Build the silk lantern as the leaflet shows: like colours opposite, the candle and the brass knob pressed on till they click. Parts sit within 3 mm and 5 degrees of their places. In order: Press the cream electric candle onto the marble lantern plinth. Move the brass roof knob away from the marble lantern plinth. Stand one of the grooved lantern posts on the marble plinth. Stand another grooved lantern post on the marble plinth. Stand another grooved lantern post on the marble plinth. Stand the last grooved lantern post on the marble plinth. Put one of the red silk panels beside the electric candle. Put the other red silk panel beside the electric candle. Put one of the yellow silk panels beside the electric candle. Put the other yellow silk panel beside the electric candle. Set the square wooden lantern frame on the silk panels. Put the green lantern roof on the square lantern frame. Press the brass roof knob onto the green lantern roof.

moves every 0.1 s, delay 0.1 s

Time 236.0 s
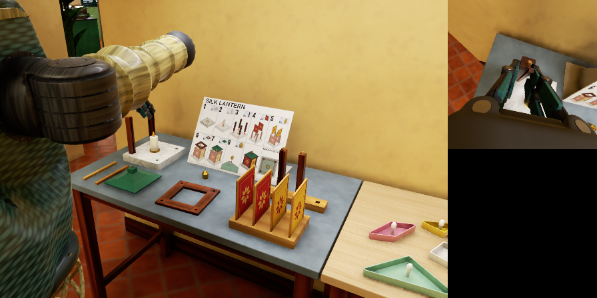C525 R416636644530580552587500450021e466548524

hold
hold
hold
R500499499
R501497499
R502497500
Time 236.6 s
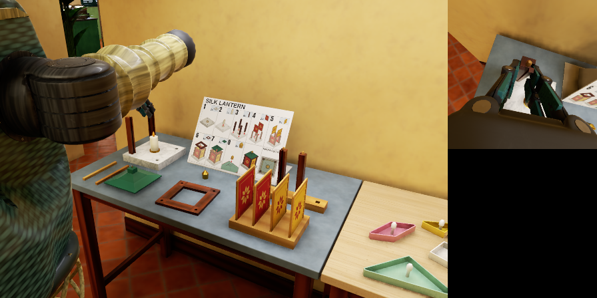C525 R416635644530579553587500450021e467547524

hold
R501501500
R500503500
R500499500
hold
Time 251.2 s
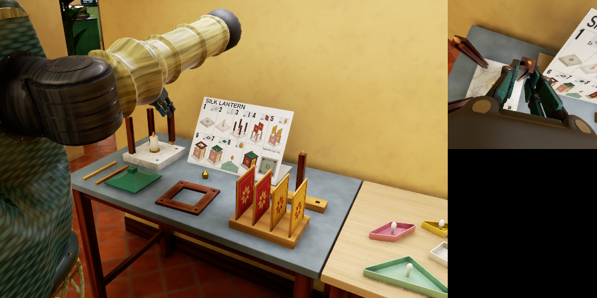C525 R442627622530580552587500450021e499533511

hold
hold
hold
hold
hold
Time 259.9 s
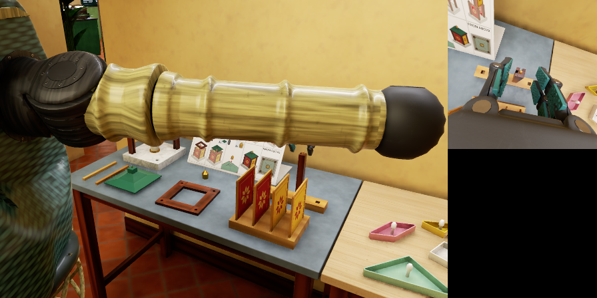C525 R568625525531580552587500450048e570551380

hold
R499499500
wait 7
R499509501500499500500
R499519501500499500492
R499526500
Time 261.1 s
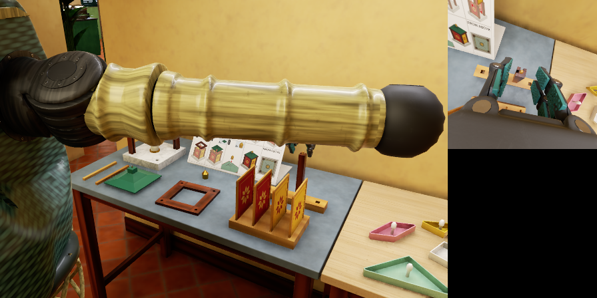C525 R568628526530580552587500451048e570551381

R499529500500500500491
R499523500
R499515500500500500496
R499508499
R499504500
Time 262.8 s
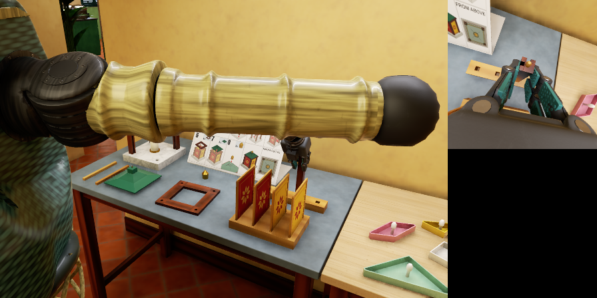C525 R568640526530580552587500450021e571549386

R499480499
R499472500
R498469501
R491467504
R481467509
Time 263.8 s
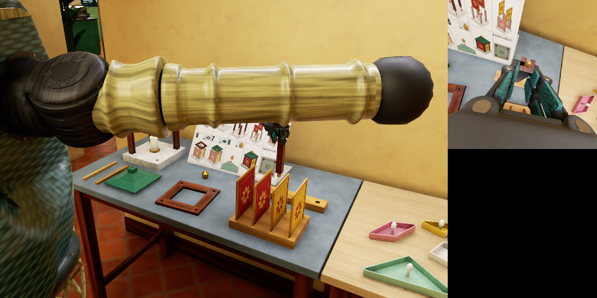C525 R548621536530580552587500450021e571543396

R449502524
R451503524
R453503524
R453503524
R451502524
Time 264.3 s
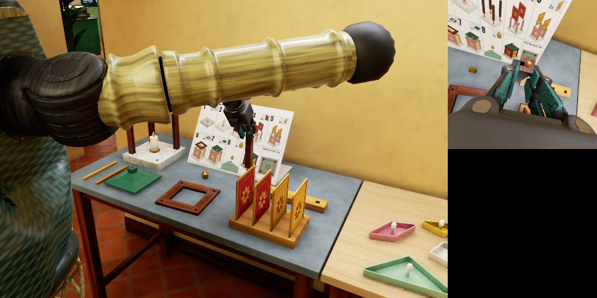C525 R521622550530580552587500450021e567533424

R450501524
R450502524
R451502524e477497550
R451502524
R452503524
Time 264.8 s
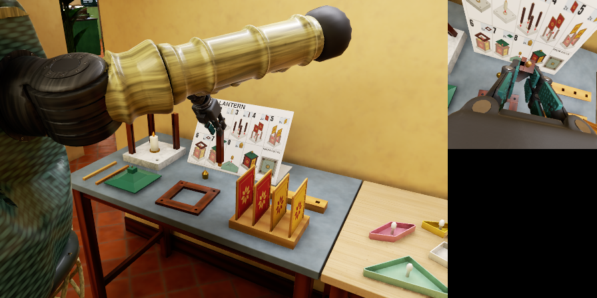C525 R494624563530580552587499450021e556528454

R450502524
R451502523
R451502524
R452502524
R451502524
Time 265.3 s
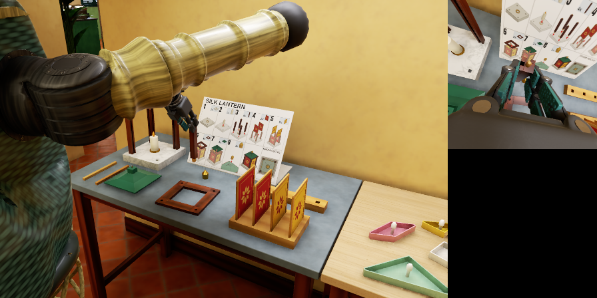C525 R468625577530580552587499450021e538526480

R452502523
R454502522
R458501521
R463502519
R468502516e476508518
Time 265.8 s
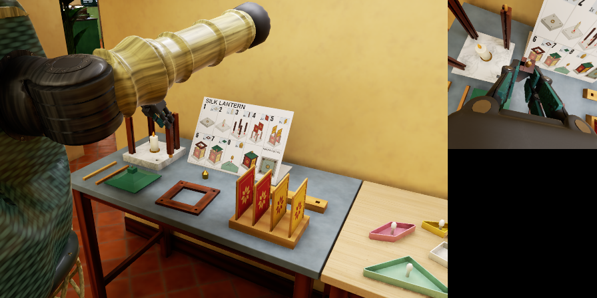C525 R445627588531580552587499450021e518528499

R471502513e479508515
R477503510
R482503509
R487505506
R493505503
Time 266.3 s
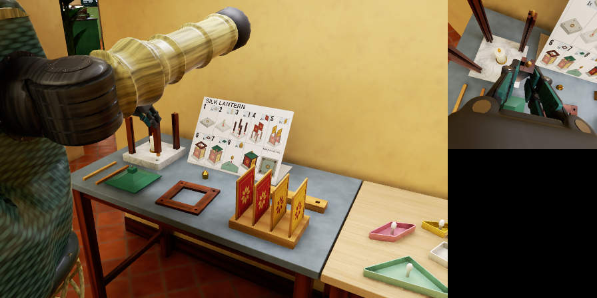C525 R430629596530580552587499450021e506531508

R497504501
R499501500
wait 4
R500500499
hold
hold
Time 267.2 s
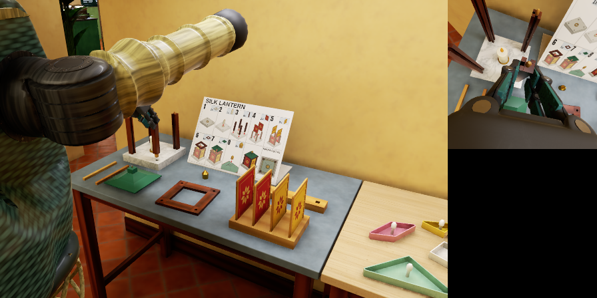C525 R429630596530580552587500450021e504532509

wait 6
R500500500
R500502500
R500504500
R500504500
R500503500
R500503500
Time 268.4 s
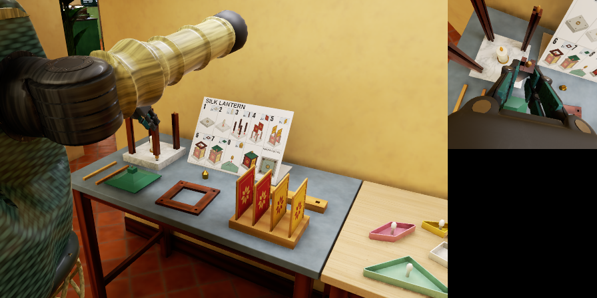C525 R429632596530580552587500450021e504533509

R499504500
R499505500
R500504500
R500504500
R500504500
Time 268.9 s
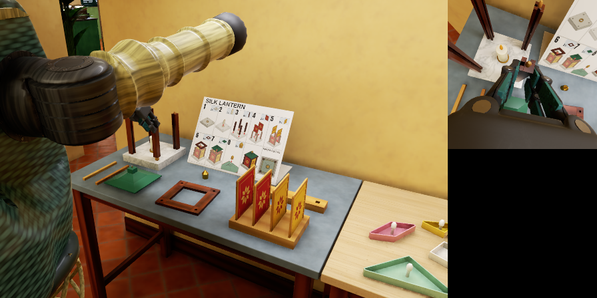C525 R429634596530580552587500451021e503534510

R500505500
R500505500
R500505499
R500505499
R500505499
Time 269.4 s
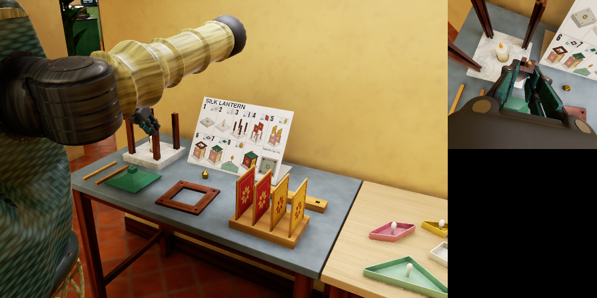C525 R429637596530580553587500451021e503536510

R499505500
R499504500
R500500500
hold
hold
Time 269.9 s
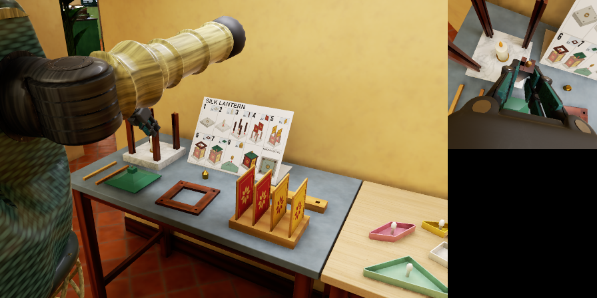C525 R429638596530579553587500450021e503537510

hold
hold
hold
R500500500500500500527
hold
hold
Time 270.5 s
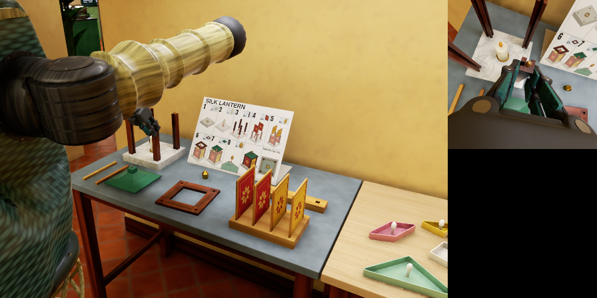C525 R429638596530580553587500450021e503537510

hold
hold
hold
hold
hold
R499497500
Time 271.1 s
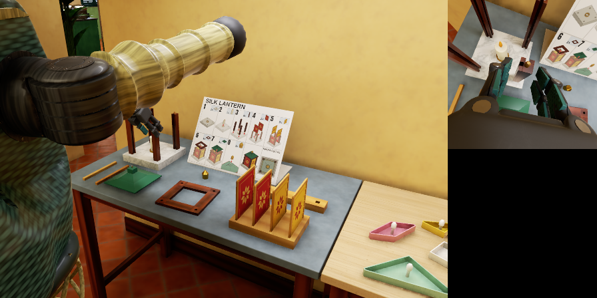C525 R429638596530580553587500450048e503537510

R499489499
R500479499
R500468499
R501463499
R503466496
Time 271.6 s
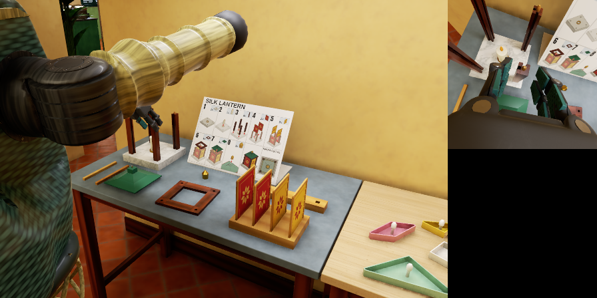C525 R429632596530580553587500451048e504532509

R507473493499500500500
R514486486
R522497479499500500500
R530504470498500501500
R536504465
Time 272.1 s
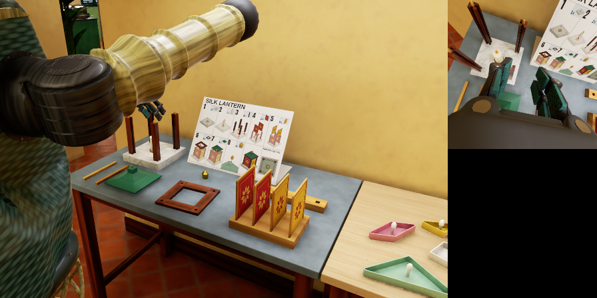C525 R435619590530580552587500451048e512524502

R539504461498500501500
R540504460498500501497
R540505461498500501500e540503462
R539505461497501500500e537505462
R540505461497501500500
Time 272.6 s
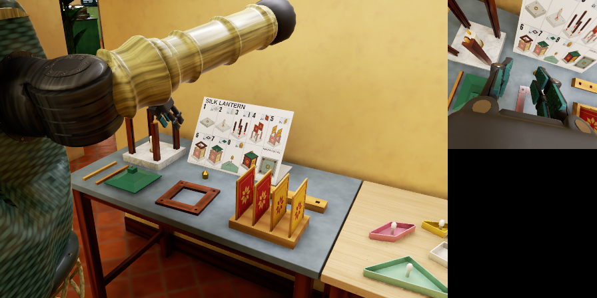C525 R456621569527582550587500451045e534524484

R539504461498500501500
R540505460498500501500
R539504460498500501500
R539505461498500501500
R539504462498500500500
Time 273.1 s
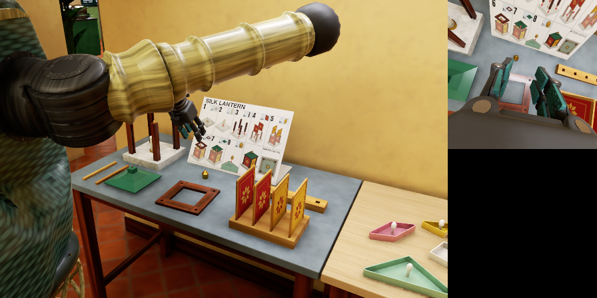C525 R478624547526584547587500451045e553527458

R539504461497501500500
R539505460497501501500
R538504461498500501500
R537504463498500500500
R535504466498500500500
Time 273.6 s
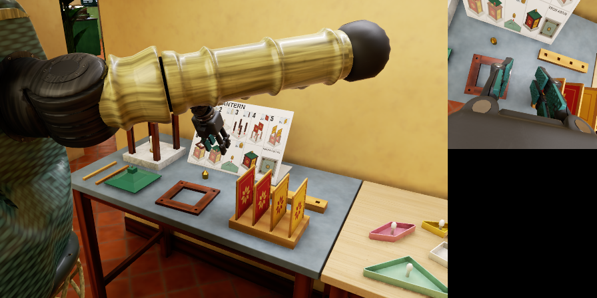C525 R499626526524587544587500451045e567533424

R530503469
R526503473498501500500
R523503477
R518503482499500500500
R514504486499500501500
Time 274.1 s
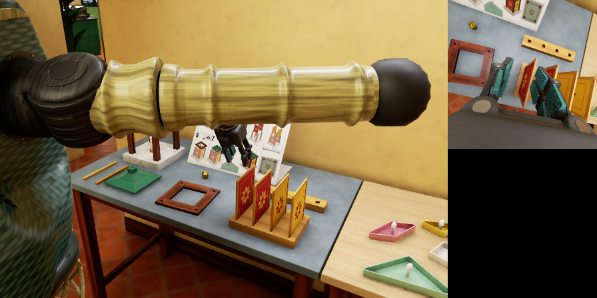C525 R515628510524588541587500451045e571545393

R510505490
R506505494
R502503497
hold
hold
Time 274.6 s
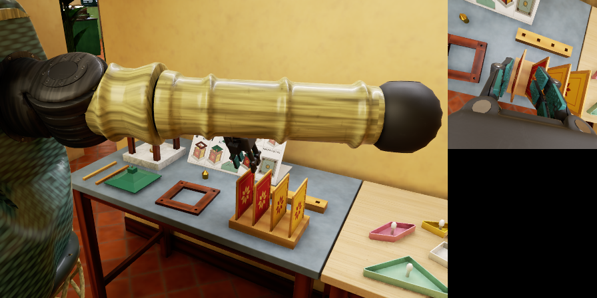C525 R520630505523588541587500451045e571550383

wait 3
R499499501
hold
hold
R499500500
hold
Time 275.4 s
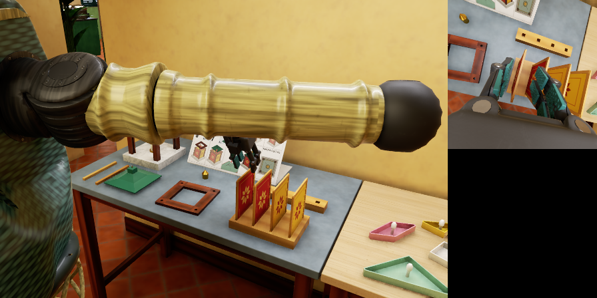C525 R520630505523588541587500451045e571550384

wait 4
R499509501
R498520502500500499482
R498529502
R498531501500500500480
R499525500
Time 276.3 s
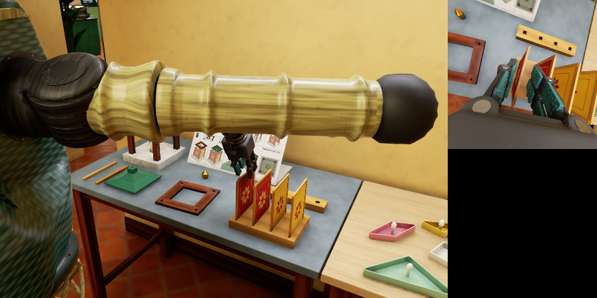C525 R520638505524588541587499451027e571548389

R499517499500500500495
R499509499
R499504500
R499502500
hold
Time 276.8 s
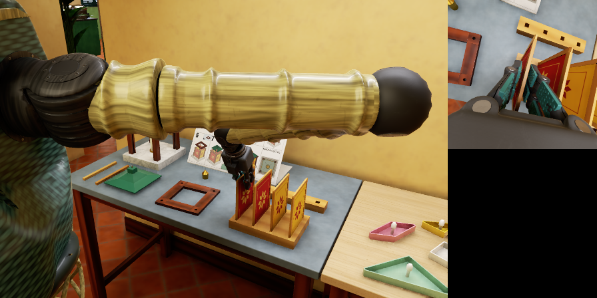C525 R520647505524588540587499451015e571548393

hold
R500499500500500500497
hold
hold
R499500500500500500488
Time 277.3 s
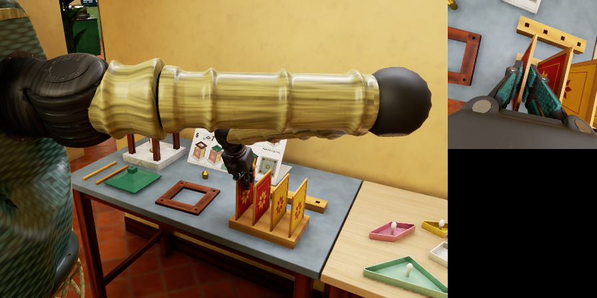C525 R520647505523588540587499451012e571548393

hold
hold
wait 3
R499490500
R499480500
R499473501
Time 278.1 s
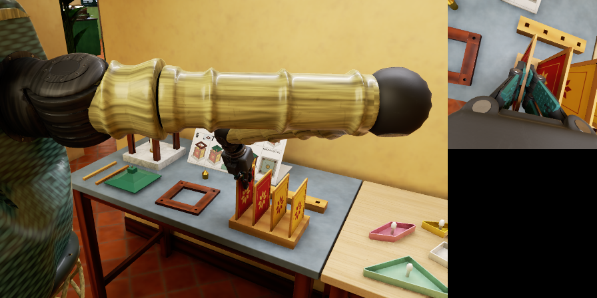C525 R520646505523588540587499451002e571548392

R498471503
R495474508500499500500
R492480513500497500500
R486482523500493500500
R480482532500488500500e500482533
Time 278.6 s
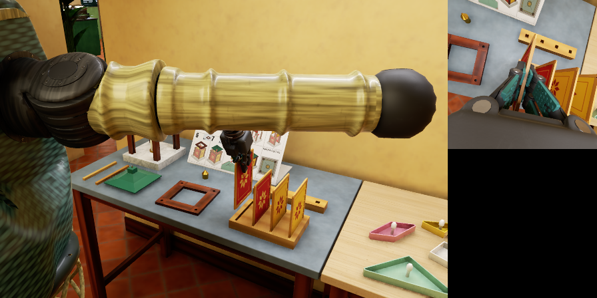C525 R518632508522588541588500453002e571547391

R475482539500486500500e497480543
R473482543500485500500e495479547
R473481544500485500500
R472481543500485500500
R472481544501485500500
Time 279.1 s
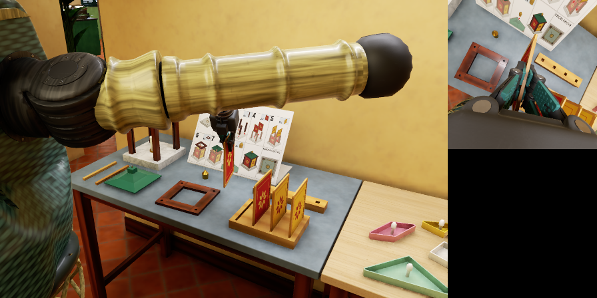C525 R505623530512589545597499476002e569535414

R473482544501485500500
R472481544501485501500
R472481543500485501500
R473482543500485500500e483485539
R473482544501486500500
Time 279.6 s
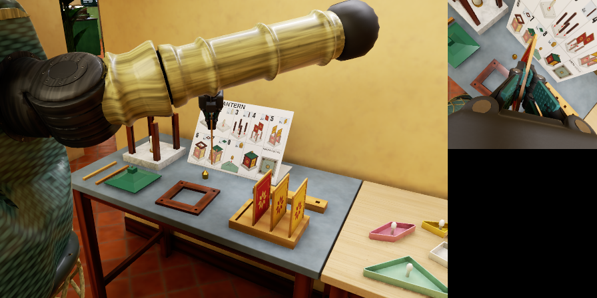C525 R492614551500589546600500501002e562522438

R473482544501486500500
R473481544501485500500
R473481543500485501500
R473482543500485501500
R473482544501485500500e478501535
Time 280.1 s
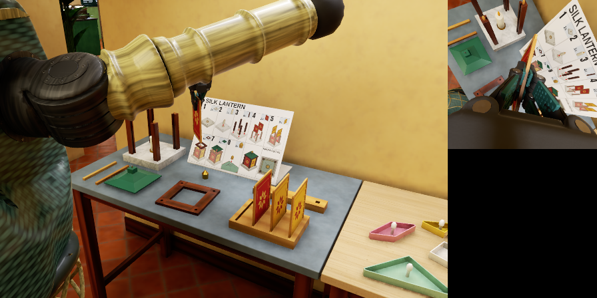C525 R476603578485589544595500532002e550516459

R473482544501486500500
R473483543501486500500
R473483544501485500500
R473486544501485500500
R472490545501485500500
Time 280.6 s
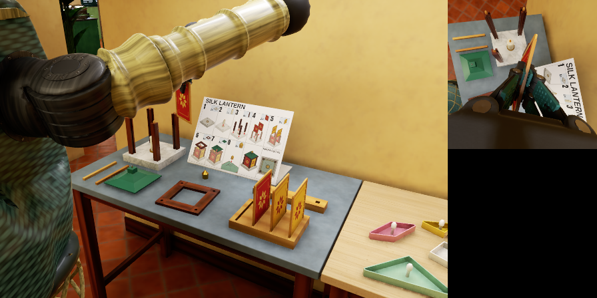C525 R461594602474589538582500557002e536517480

R472494545501485500500
R473498543501486500500
R476500539501488500500
R479500534501489500500
R482500529501490500500
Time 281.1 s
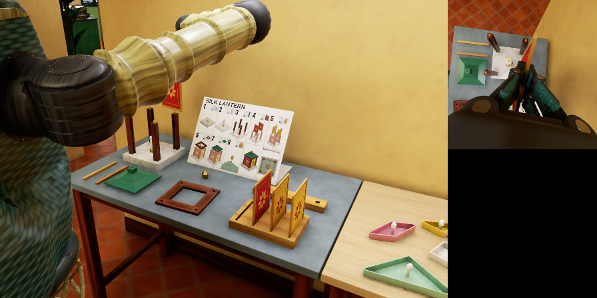C525 R446591626464589529563500577002e516526500

R485501525501491500500
R488502520501493500500
R491503515500495500500
R494503510500497500500
R495505506
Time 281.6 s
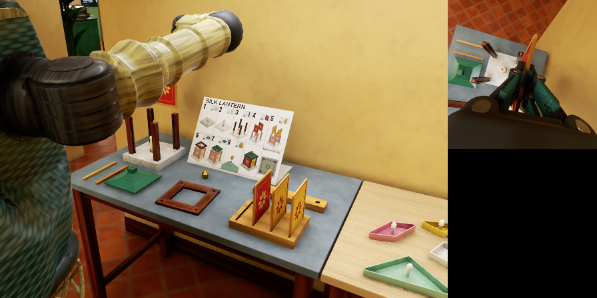C525 R439592639459588523550501586002e500533511

R498504503
R499501501
hold
hold
hold
hold
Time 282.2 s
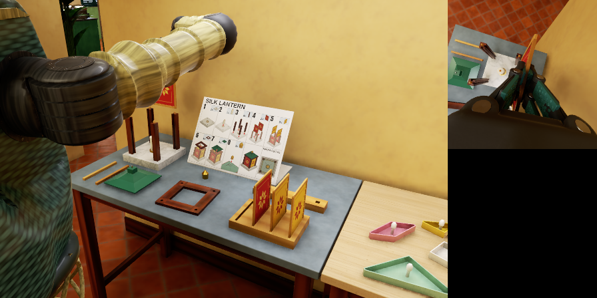C525 R437593641459588523549500587002e497535513

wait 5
R498500499
R496501498
R496502498
R496502498
R496502498
R496502498
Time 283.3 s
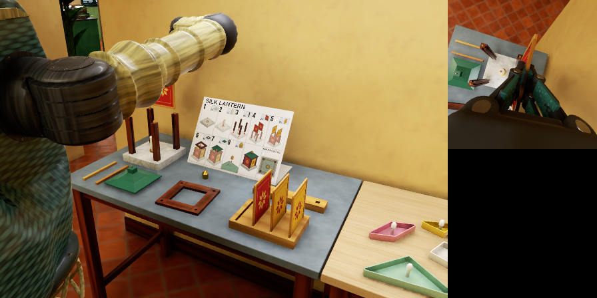C525 R436594640459588523550500587002e497535513

R496502498
R496502498
R497502498
R499503499
R500504500
